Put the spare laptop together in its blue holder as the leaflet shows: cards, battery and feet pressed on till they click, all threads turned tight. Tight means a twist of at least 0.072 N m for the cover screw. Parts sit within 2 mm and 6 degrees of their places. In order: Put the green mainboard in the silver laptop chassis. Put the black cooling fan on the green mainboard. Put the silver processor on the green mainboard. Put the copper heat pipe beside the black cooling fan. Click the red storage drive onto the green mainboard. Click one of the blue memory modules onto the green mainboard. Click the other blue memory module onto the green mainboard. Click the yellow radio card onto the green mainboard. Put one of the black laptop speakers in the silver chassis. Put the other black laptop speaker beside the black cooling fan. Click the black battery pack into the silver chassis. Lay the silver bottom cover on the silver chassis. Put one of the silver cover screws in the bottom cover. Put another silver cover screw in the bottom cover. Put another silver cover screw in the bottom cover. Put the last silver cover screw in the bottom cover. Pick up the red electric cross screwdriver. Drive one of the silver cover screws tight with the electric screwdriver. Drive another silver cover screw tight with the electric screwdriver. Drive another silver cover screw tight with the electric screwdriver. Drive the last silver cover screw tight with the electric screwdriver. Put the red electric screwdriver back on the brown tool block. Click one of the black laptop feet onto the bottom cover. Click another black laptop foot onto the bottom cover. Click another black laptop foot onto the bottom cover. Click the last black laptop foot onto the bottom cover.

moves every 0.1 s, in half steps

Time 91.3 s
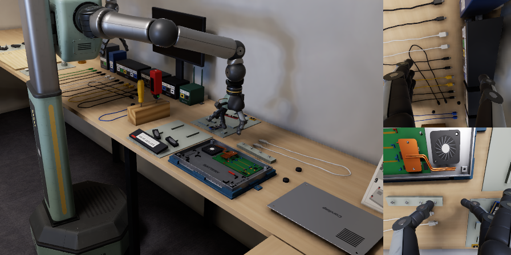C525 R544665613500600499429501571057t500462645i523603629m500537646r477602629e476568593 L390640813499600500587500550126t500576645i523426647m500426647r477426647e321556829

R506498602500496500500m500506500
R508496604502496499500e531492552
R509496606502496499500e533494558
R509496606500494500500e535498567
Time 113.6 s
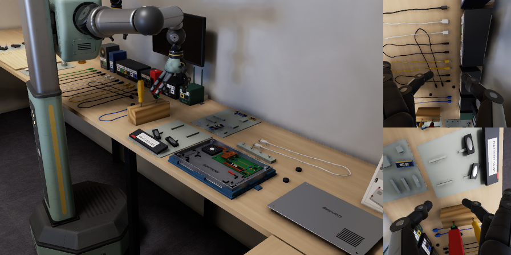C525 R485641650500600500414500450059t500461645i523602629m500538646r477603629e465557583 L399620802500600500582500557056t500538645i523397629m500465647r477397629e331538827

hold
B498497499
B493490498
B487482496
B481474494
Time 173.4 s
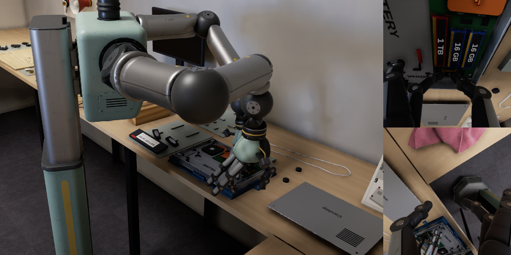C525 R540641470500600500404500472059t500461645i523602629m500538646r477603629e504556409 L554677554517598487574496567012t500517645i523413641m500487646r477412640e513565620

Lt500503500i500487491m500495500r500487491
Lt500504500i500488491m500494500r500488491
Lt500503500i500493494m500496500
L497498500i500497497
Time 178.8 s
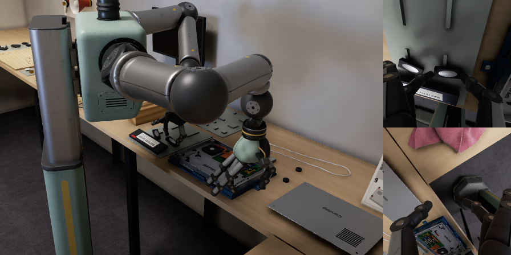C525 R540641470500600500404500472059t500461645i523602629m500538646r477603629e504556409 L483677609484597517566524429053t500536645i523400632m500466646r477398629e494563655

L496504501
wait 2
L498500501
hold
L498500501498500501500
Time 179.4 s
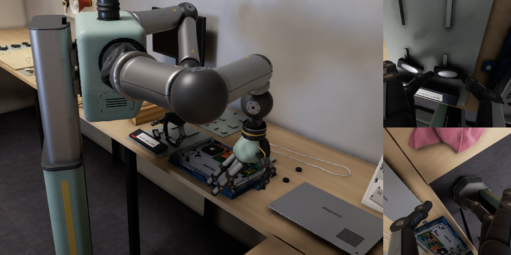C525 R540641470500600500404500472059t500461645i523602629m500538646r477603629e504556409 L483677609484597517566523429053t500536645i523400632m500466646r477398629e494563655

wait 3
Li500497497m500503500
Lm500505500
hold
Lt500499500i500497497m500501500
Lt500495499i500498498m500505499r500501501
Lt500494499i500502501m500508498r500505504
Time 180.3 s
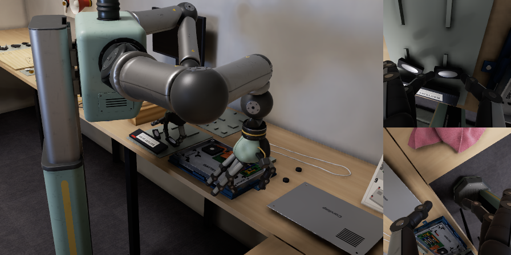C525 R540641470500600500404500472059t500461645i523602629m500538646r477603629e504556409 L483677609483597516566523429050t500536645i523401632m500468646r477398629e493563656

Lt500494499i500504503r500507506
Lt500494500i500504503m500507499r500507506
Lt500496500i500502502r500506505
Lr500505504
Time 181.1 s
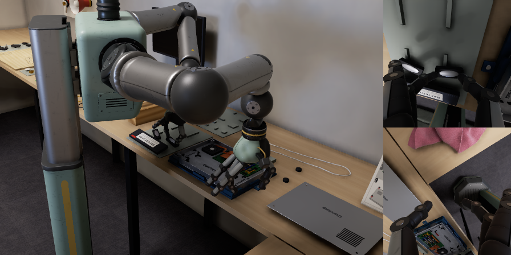C525 R540641470500600500404500472059t500461645i523602629m500538646r477603629e504556409 L483677609483597516566523429040t500531644i523409639m500473646r477408638e493563656

L498492501
L497490500
L497486500
L498482501i500499500
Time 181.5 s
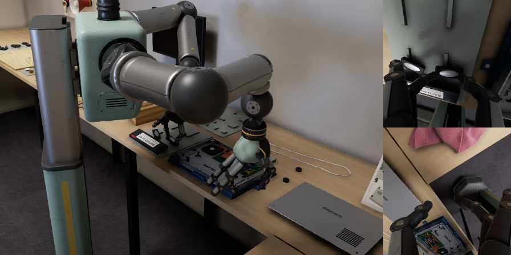C525 R540641470500600500404500472059t500461645i523602629m500538646r477603629e504556409 L483675609483597516566523429040t500531644i523409639m500473646r477409638e493561656

L498478501
L497480502
L497486502i500501501
Li500503502
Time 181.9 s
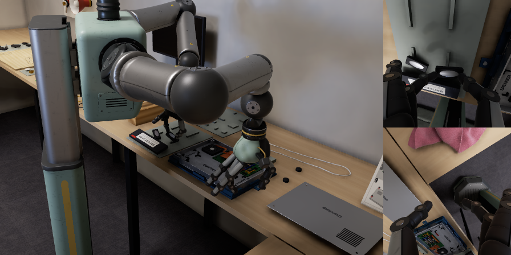C525 R540641470500600500404500472059t500461645i523602629m500538646r477603629e504556409 L483671609483597516566523429040t500531644i523409639m500473646r477409638e492558657

hold
Li500500499
Li500500499
Li500501501
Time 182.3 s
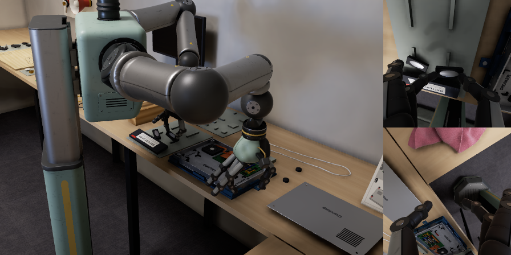C525 R540641470500600500404500472059t500461645i523602629m500538646r477603629e504556409 L483671609483597516566523429040t500531644i523412640m500473646r477409638e492558657

Li500505503
hold
Li500501500
L497490500i500501500
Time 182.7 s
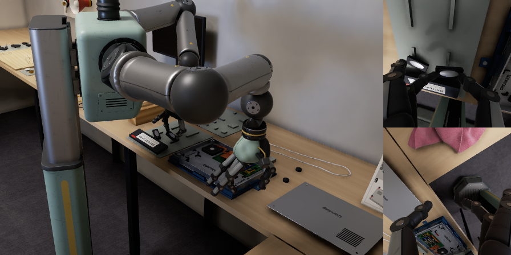C525 R540641470500600500404500472059t500461645i523602629m500538646r477603629e504556409 L483671609483597516566523429040t500531644i523416642m500473646r477409638e492558657

L497478500i500501500
L511472484500490497500i500503501
L536476458499472496500
L555484437498460494500
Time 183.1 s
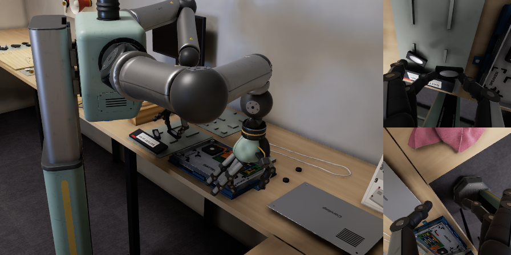C525 R540641470500600500404500472059t500461645i523602629m500538646r477603629e504556409 L487666605484598515573522435040t500531644i523418643m500473646r477409638e493555655

L562494426498454494500
L564498422498452491500e541504447
L565498419498450491500e539506446
L561498422497452492500e533512451
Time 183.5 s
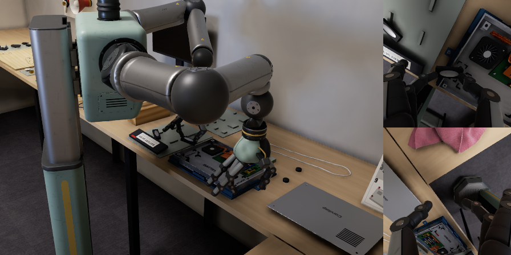C525 R540641469500600500404500472059t500461645i523602629m500538646r477603629e504557409 L501665588485598508592517465040t500531644i523418643m500473646r477409638e502556644

L563500423497452492500e531516452
L564498425498452491500e530516450
L564498422497450490500e529516446
L563500423498452491500
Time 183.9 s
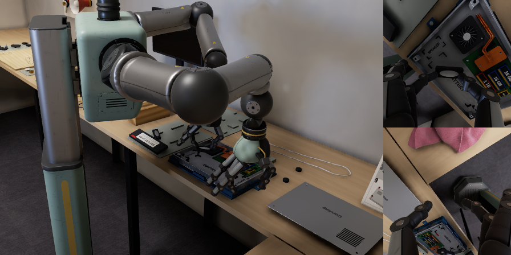C525 R540641470500600500404500472059t500461645i523602629m500538646r477603629e504556409 L516665570489599502599511501040t500531644i523418643m500473646r477409638e509559632

L563500423497452492500
L563498421496450491500
L564498422498450491500
L564502422500452490500
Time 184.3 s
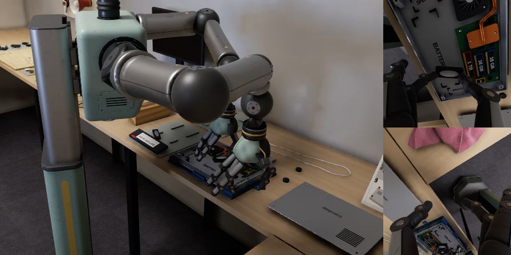C525 R540641470500600500404500472059t500461645i523602629m500538646r477603629e504556409 L531666553494600498592506538040t500531644i523418643m500473646r477409638e514564618

L561508422501452492500
L556510431501456492500
L540508450501468494500
L526504468500480497500
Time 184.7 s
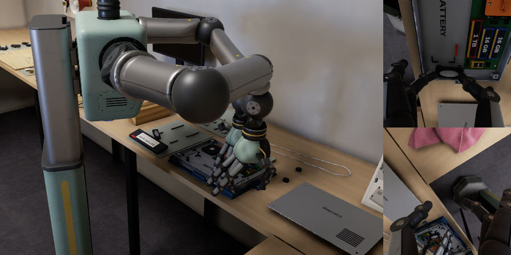C525 R540641469500600500404500472059t500461645i523602629m500538646r477603629e504556409 L543668538499600499576501565040t500531644i523418643m500473646r477409638e516568602

L509502488500492497500
hold
L497498502499500498500
hold
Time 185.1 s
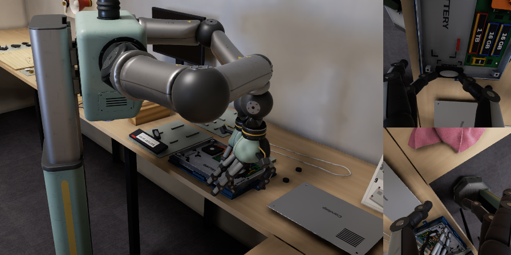C525 R540641470500600500404500472059t500461645i523602629m500538646r477603629e504556409 L544668536500600499574501567040t500531644i523418643m500473646r477409638e516569600

hold
L497510502
L497520502502500499500
L498520504
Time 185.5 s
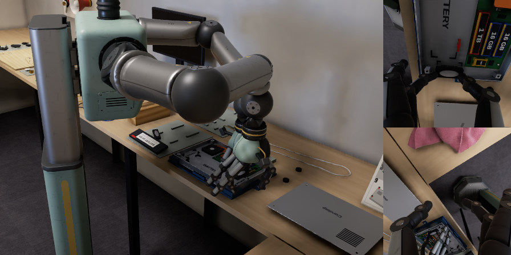C525 R540641470500600500404500472059t500461645i523602629m500538646r477603629e504556409 L544671536501600499574500568040t500531644i523418643m500473646r477409638e516570600

L498514504
L497512502
L497510502
L498506501
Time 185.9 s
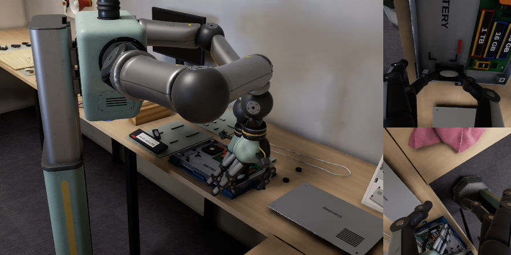C525 R540641470500600500404500472059t500461645i523602629m500538646r477603629e504556409 L544674537501600499574500568040t500531644i523418643m500473646r477409638e516572599

hold
hold
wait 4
L497496502
hold
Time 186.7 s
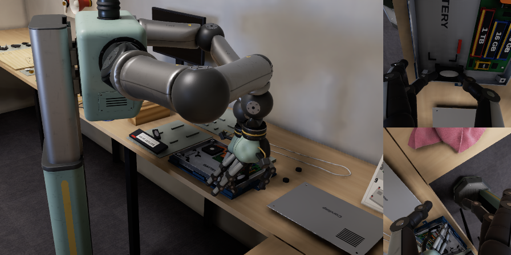C525 R540641470500600500404500472059t500461645i523602629m500538646r477603629e504556409 L544674537501600499574500567040t500531644i523418643m500473646r477409638e516572599

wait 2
L497500500
L497502500
L497504500
L497504502
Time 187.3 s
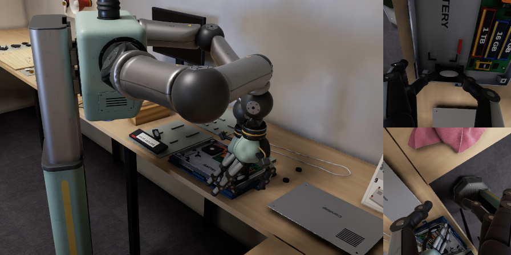C525 R540641470500600500404500472059t500461645i523602629m500538646r477603629e504556409 L544675536501600499574500568040t500531644i523418643m500473646r477409638e516573599

L497504502
hold
L498500501
hold
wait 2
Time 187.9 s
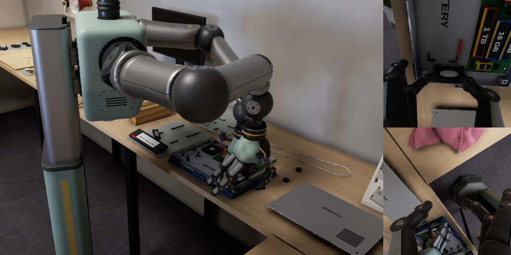C525 R540641470500600500404500472059t500461645i523602629m500538646r477603629e504556409 L544675537501600499574500568040t500531644i523418643m500473646r477409638e516573599

hold
Li500498499m500503500r500499499
Lt500501500i500491495m500499500r500495496
Lt500503501i500484490m500495501r500494495
Lt500504501m500493501r500491493
Li500489492r500492493
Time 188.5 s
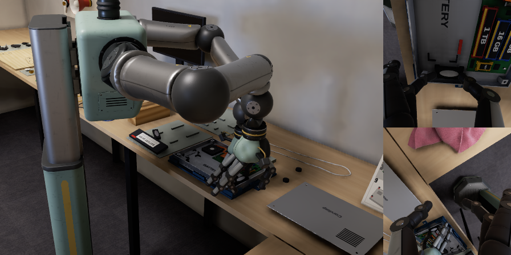C525 R540641470500600500404500472059t500461645i523602629m500538646r477603629e504556409 L544675537501600499574500568043t500532645i523408637m500471646r477404635e516573599

Lt500502500i500492494
hold
Lr500496496
L497496502r500496496e500494497
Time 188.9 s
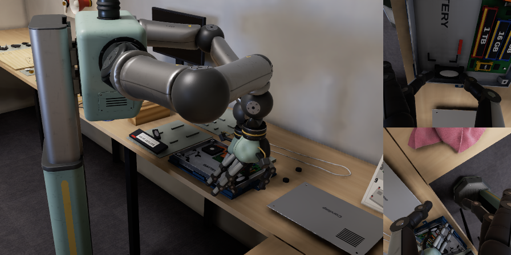C525 R540641470500600500404500472059t500461645i523602629m500538646r477603629e504556409 L544675537501600499574500568050t500535645i523397629m500467647r477401632e516573599

L497490502r500496496e500490497
L498484501e499490498
L497476500e502486499
L496472501
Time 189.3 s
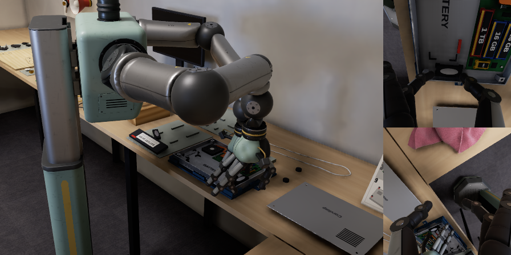C525 R540641469500600500404500472059t500461645i523602629m500538646r477603629e504557409 L544673537501600499574500567050t500535645i523397629m500467647r477401632e516571599

L498466501
L498472501
hold
L497496502
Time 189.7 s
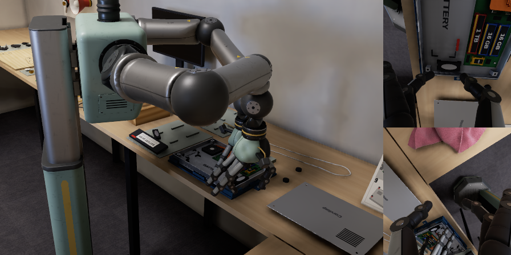C525 R540641470500600500404500472059t500461645i523602629m500538646r477603629e504557409 L544667537501600499574500568050t500535645i523397629m500467647r477401633e516568600

hold
Lr500496496
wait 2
L498494501t500502500m500499500
L498490501r500496496
hold
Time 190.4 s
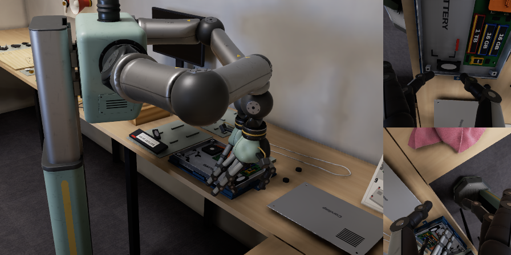C525 R540641470500600500404500472059t500461645i523602629m500538646r477603629e504557409 L544667537501600499574500568052t500536645i523397629m500466647r477402633e516567600

Lt500501500
hold
Lr500496496
hold
B493502498
B481506495
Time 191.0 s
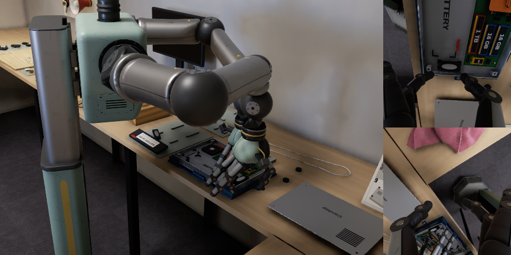C525 R540642469500600500404500472059t500461645i523602629m500538646r477603629e503557409 L544667536500600499574500567052t500536645i523397629m500466647r477402633e516567600

L493494500499502498500r500496496 B467510491
B457513488
Lr500494494 B447515485
B443517484
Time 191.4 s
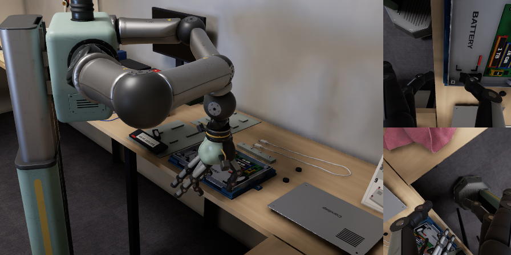C525 R514641465500600500403500476059t500461645i523602629m500538646r477603629e479557406 L521666532501600499577500564052t500536645i523397629m500466647r477402633e499567598

L498500501 B442518484
Lr500496496 B443517484
B448515485
B456513487
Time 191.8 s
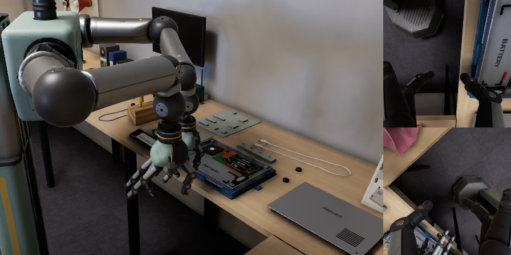C525 R486641462500600500402500481059t500461645i523602629m500538646r477603629e448557405 L496666528501600499580500560052t500536645i523397629m500466647r477401633e477567594

B466510490
B479506494
Lr500496496
hold
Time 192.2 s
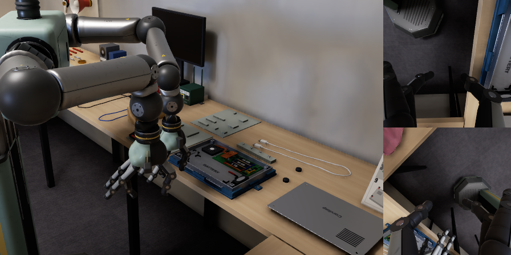C525 R477641461500600500402500482059t500461645i523602629m500538646r477603629e435557404 L488666527501600499581500559052t500536645i523397629m500466647r477402633e467567593

hold
hold
Lr500496496
hold
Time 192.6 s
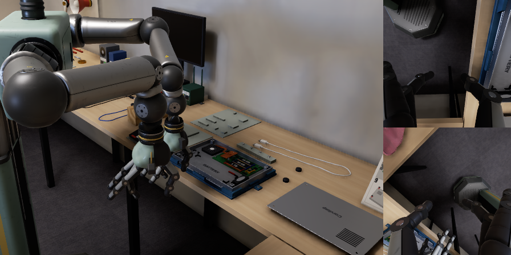C525 R478641461500600500402500482059t500461645i523602629m500538646r477603629e436557404 L489666527501600499581500559052t500536645i523397629m500466647r477402633e468567594

hold
hold
Lr500496496
hold
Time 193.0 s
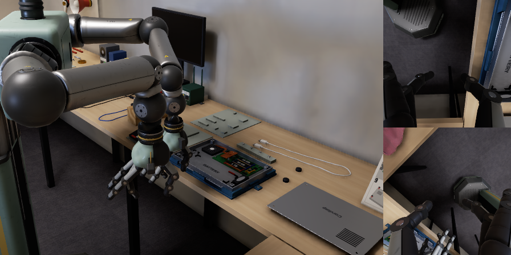C525 R478641461500600500402500482059t500461645i523602629m500538646r477603629e435557404 L489666527501600499581500559052t500536645i523397629m500466647r477402633e467567593

L495498506500502500500
L491496524498512501500
L489498548500526503500r500496496
L485498576498540504500
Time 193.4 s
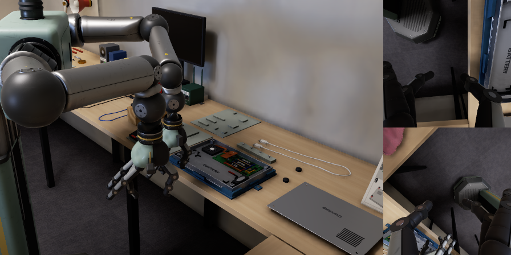C525 R478641461500600500402500482059t500461645i523602629m500538646r477603629e435557404 L487666534499600498588501547052t500536645i523397629m500466647r477402634e468566599

L480498594499550506500
L478498601499554506500
L477498600499556506500
L477498600498556507500r500496496e480474577
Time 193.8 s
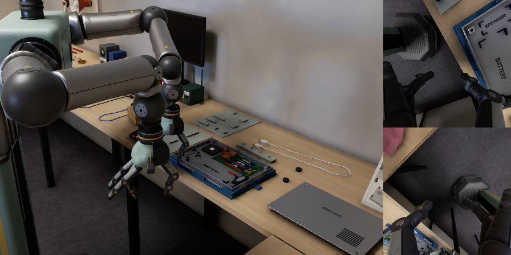C525 R478641461500600500402500482059t500461645i523602629m500538646r477603629e435557404 L483666556494600498600506508052t500536645i523397629m500466647r477403634e465562618

L476498602498556507500e477474572
L478498601499554506500e475476566
L478498601500556507500e473474560
L477498597502556506500
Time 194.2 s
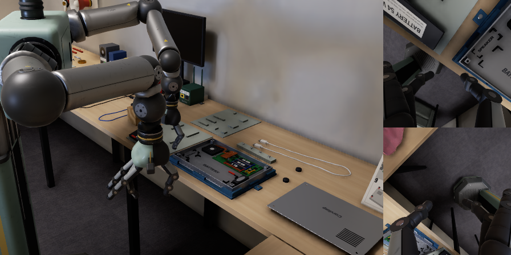C525 R478641461500600500402500482059t500461645i523602629m500538646r477603629e435557404 L478666578489599501594511466052t500536645i523397629m500466647r477403634e460556633

L478498601502556506500r500496497
L477498600505554506500
L477498600505556506500
L477498600504556505500r500496496
